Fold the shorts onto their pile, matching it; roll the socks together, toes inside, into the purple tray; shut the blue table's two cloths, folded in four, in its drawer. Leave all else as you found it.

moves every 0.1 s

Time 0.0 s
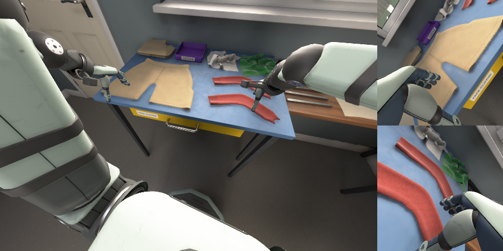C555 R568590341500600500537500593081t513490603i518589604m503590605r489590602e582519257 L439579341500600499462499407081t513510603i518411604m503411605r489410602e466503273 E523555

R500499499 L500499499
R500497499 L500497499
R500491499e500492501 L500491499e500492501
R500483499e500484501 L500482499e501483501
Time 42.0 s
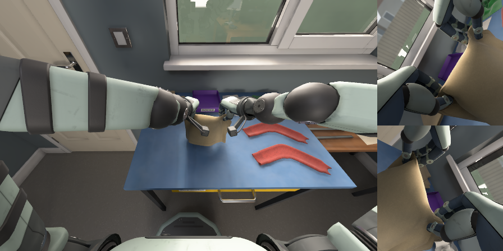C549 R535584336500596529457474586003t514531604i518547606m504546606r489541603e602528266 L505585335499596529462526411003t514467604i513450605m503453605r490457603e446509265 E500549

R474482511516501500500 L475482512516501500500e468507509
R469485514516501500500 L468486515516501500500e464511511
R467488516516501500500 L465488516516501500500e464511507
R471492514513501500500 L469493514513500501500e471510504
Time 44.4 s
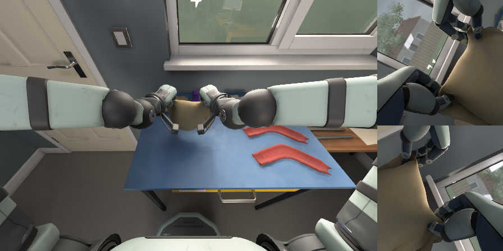C549 R517577345500582557459448575003t514531604i519548606m504547606r489541603e584520275 L487577345500582557460552425002t515466604i513450605m503453605r490457603e427514268 E500549

hold
hold
hold
hold
hold
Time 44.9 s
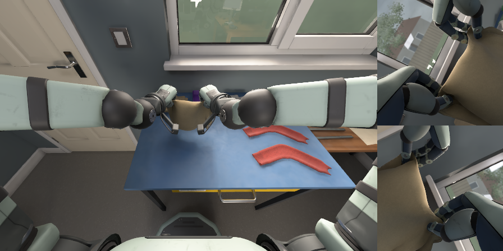C549 R517577345500582557459448575003t514531604i519548606m504547606r489541603e584520275 L487577345500582557460552425002t515466604i513450605m503453605r490457603e427514268 E500549

B500501500
B502509500
B505524500
B509539500
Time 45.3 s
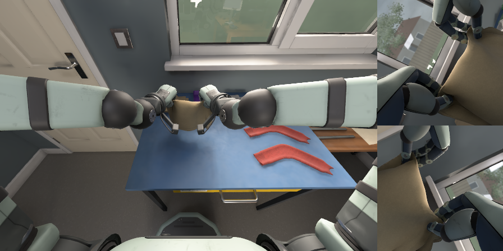C549 R517577345500582557459447575003t514531604i519548606m504547606r489541603e581520275 L487577345499582557460552425002t515466604i513450605m503453605r490457603e424514268 E500549

B511548500
B511549500
B508541499
B505526499
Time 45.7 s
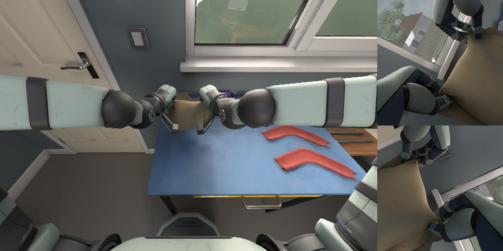C549 R518577345501582557459448575003t514531604i519548606m504547606r489541603e586520274 L488578345500582557460552424002t515466604i513450605m503453605r490457603e429514267 E500549

hold
hold
hold
hold
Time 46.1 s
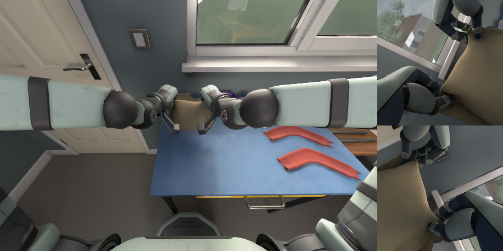C549 R517576345500582557459448575003t514531604i519548606m504547606r489541603e583520275 L487577345499582557460552425002t515466604i513450605m503453605r490457603e426514268 E500549

hold
hold
hold
hold
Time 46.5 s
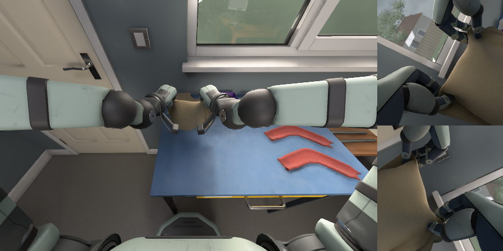C549 R517577345500582557459448575003t514531604i519548606m504547606r489541603e584520275 L487577345500582557460552425002t515466604i513450605m503453605r490457603e427514268 E500549

hold
hold
hold
hold
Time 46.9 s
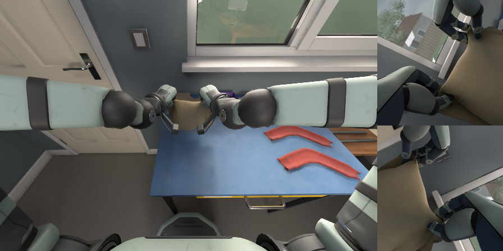C549 R517577345500582557459448575003t514531604i519548606m504547606r489541603e584520275 L487577345500582557460552425002t515466604i513450605m503453605r490457603e427514268 E500549

R500499500 L500499500
R499499505503500500500 L499499505503500500500
R497500511507500500500 L497500511507499500500
R496500520510501501500 L495500520511499499500
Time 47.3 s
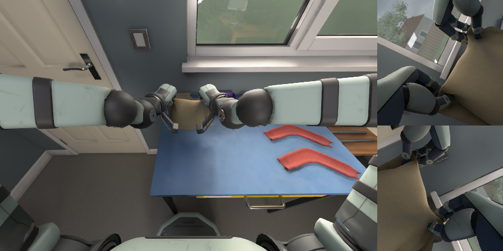C549 R516576348500579561459445572003t514532604i519548606m504547606r489541603e583521277 L487577348499580561460555427002t515466604i513450605m503453605r490457603e427515270 E500549

R495500526513501501500 L495500526513500499500
R494500529515500501500 L494500529515500499500
R494500529516500501500 L494499529516499499500
R494500529516500501500 L494499529516499499500
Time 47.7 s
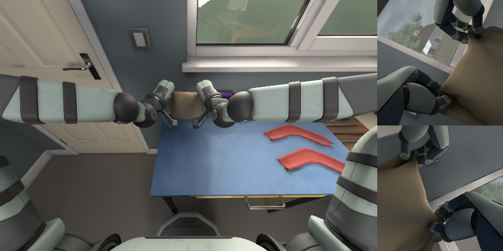C549 R515576358500568573461433562003t514532604i519548606m504547606r489541603e580526284 L485577358500568573461568437002t515466604i513450605m503453605r490457603e425521277 E500549

R494500528515501501500 L495499529515499499500
R495499528515501501500 L494499529515499499500
R494499529515500501500 L494499529516500499500
R495499529516500501500 L494498528516500499500
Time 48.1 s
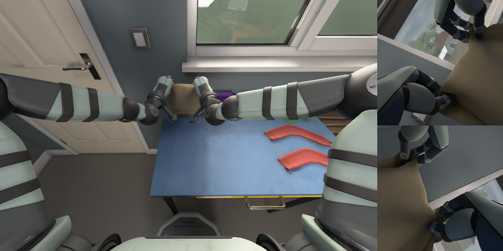C549 R512576373500549587462419545003t514532604i519548606m504547607r489541603e572529289 L482577373499549587463581455002t515466604i513449606m503453605r490458603e430526284 E500549

R495499528515500501500 L495498527516500499500
R496499523513500501500 L497498522513500499500
R497498516510500501500 L498498516510500499500
R498498507 L499498507
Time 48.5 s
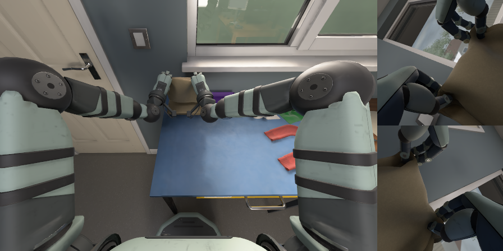C549 R510576383500532595464412530002t514533604i519548606m504547607r489541603e558531293 L480576383499532595464588470002t515465604i513449606m503453605r490458603e444530291 E500549

hold
R500499498
hold
hold
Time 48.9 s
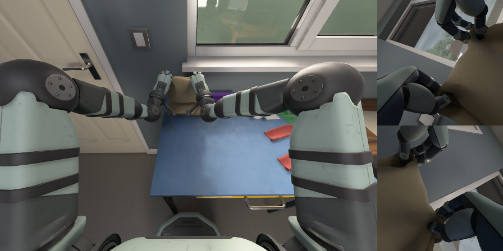C549 R510575384500531595464411529002t514533604i519548606m504547607r489541603e557532294 L480576384499531595464589471002t515465604i513449606m503453605r490458603e445530292 E500549

hold
hold
R501499498 L501499499
hold
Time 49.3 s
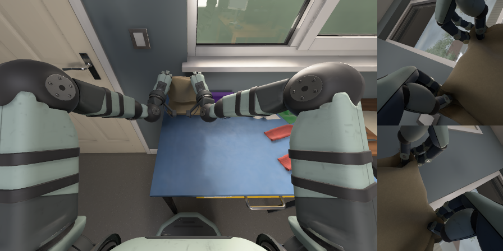C549 R510576384500531595464411529002t514533604i519548606m504547607r489541603e557532294 L480576384499531595464589471002t515465604i513449606m503453605r490458603e444530292 E500549

R501499499
hold
hold
hold
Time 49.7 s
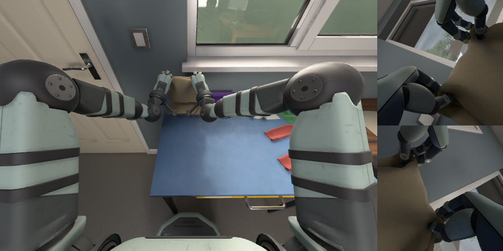C549 R510576384500531595464411529002t514533604i519548606m504547607r489541603e557532294 L480576384500531595464589471002t515465604i513449606m503453606r490458603e444530292 E500549

hold
hold
hold
hold
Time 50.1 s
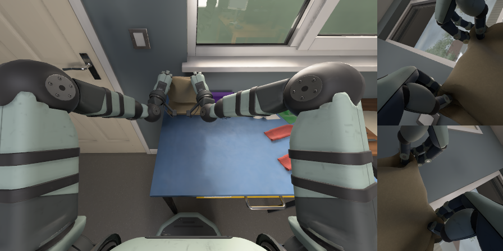C549 R510576384500531595464411529002t514533604i519548606m504547607r489541603e557532294 L480576384500531595464589471002t515465604i513449606m503453606r490458603e444530292 E500549

hold
hold
hold
hold
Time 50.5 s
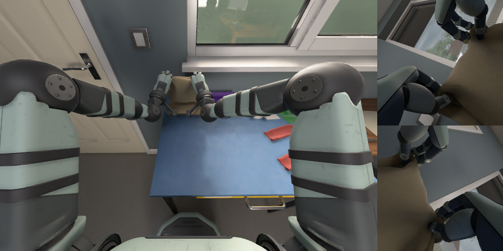C549 R510576384500531595464411529002t514533604i519548606m504547607r489541603e557532294 L480576384500531595464589471002t515465604i513449606m503453606r490458603e444530292 E500549

hold
hold
hold
hold
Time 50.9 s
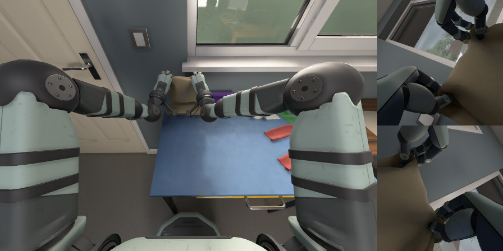C549 R510576384500531595464411529002t514533604i519548606m504547607r489541603e557532294 L480576384500531595464589471002t515465604i513449606m503453606r490458603e444530292 E500549

hold
R500500503501500500500 L500500504501500500500
R500501509502500500500 L500501509502500500500
R500503516502500500500 L499503515502500500500
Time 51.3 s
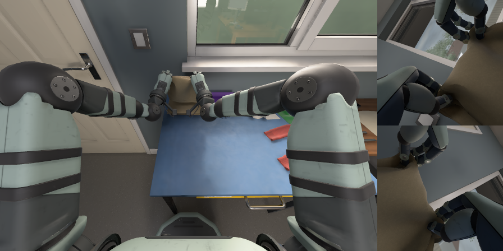C549 R510576386500530595464411528002t514533604i519548606m504547607r489541603e555533295 L480577386500530595464589472002t515465604i513449606m503453606r490458603e445532293 E500549

R499504520502500500500 L498504519502500500500
R499504521503500500500 L498505521502500500500
R499505520503500500500 L499505520503500500500
R500506519503500500500 L500506519503500500500
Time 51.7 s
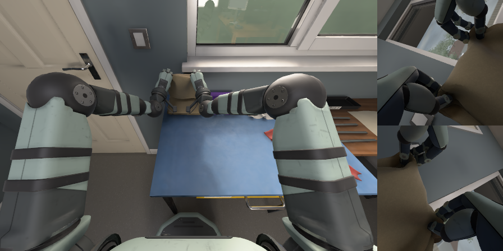C549 R509578395500527596464410525002t514533604i519548606m504547607r489541603e552539298 L480579395500527596464590474002t515465604i513449606m503453606r490458603e446538297 E500549

R500507519503500500500 L500507519503500500500
R500508519503500500500 L500507519503500500500
R500509519503500500500 L500508519503500500500i503521491
R500510520 L500510520
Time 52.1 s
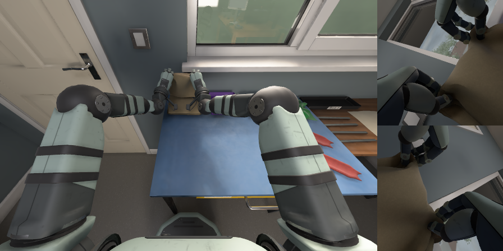C549 R509582404500523597464409522002t514533604i519548606m504547607r489541603e548548302 L480582404500523597464591478002t516465604i515449606m503453606r490458603e448548302 E500549

R501511519502500500500 L500511519502500500500
R500513515503500500500 L501513515502500500500t499473485
R500514510 L501514511502500500500
R500513505 L501514506
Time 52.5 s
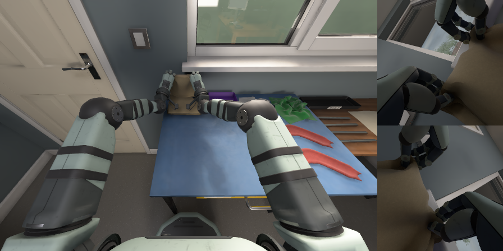C549 R509587411500521598464409519002t514533604i519548606m504547607r489541603e546560305 L480588411500521598464591480002t519466604i520450606m503453605r490458602e449558306 E500549

R500510502 L500511501501500500500
R500506499 L500506498
hold
hold
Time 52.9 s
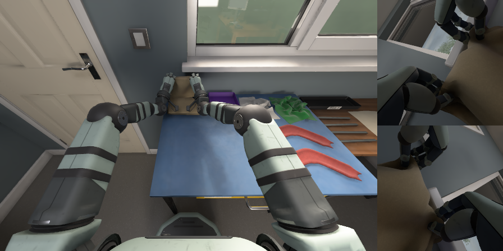C549 R509591412500521598464409519002t514533604i519548606m504547607r489541603e545563306 L480591412500520598465591481002t519466604i520450606m503453605r490458602e450562306 E500549

hold
hold
hold
hold
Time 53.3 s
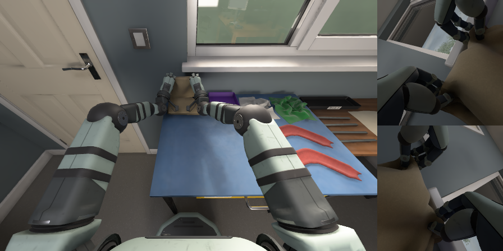C549 R509591412500521598464409519002t514533604i519548606m504547607r489541603e545563306 L480591412499521598465591481002t519466604i520450606m503453605r490458602e450562306 E500549

R501498498
hold
hold
hold
hold
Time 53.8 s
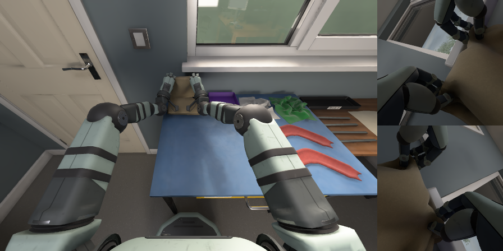C549 R509590412500521598464409519002t514533604i519548606m504547607r489541603e545563306 L480591412499521598465591481002t519466604i520450606m503453605r490458602e450562306 E500549

R501500495499500501500 L500499495499500501500
R501501490498500501500 L500500490498500501500
R501502484496500500500 L500501485496500500500
R500504481495500500500 L500503481494500500500e492487497
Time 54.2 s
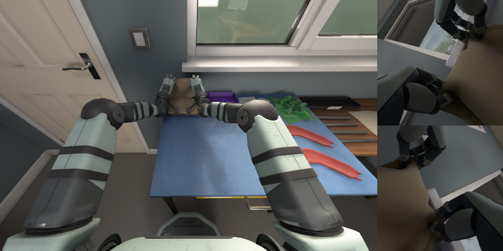C549 R509592408500525597464409523002t514533604i519548606m504547607r489541603e546559305 L480592408499525597464590477002t519466604i520450606m503453605r490458602e449558305 E500549

R500505480494500500500 L500505480494501500500
R500507481493500500500 L500507481493501500500
R501508482493500500500 L500508482493500500500
R501509482493500500500 L500508482493500500500
